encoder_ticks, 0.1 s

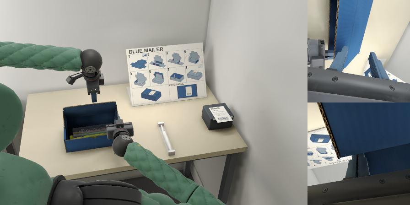R joints 28 42 -50 112 -23 -40 72, 831 -164 955, 96 23 -14, -23 97 1, 2. L joints 99 19 -102 98 76 -81 5, 809 -74 1106, 33 9 -94, 91 23 34, 48. Torso joints 772. Base. Camera -293 -334 1880, 81 1 -59, 2 -100 2
2370,2527,1477,3322,1787,1588,2869,2,3170,2264,887,3166,2916,1125,2110,48,772,0,0,2048

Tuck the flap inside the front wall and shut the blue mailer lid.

2371,2527,1475,3322,1790,1586,2867,0,3157,2263,881,3181,2899,1130,2131,57,772,0,0,2048
